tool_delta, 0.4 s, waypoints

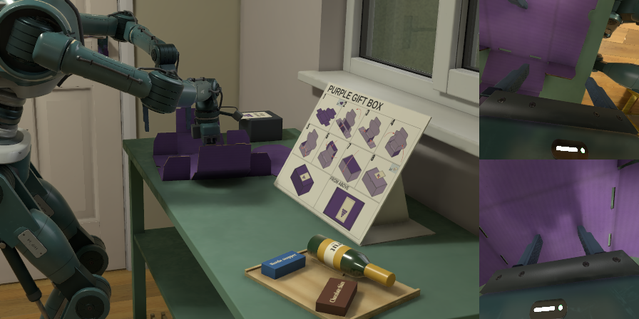R -74 566 1877, 6 100 1, 21 0 -98, 69. L -203 492 1997, 4 99 -11, -97 1 -23, 110. Base. Camera 581, 0 28 96, 100 -2 0

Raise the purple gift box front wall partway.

R499500514498500500502 L493494546500501500500 B500500500
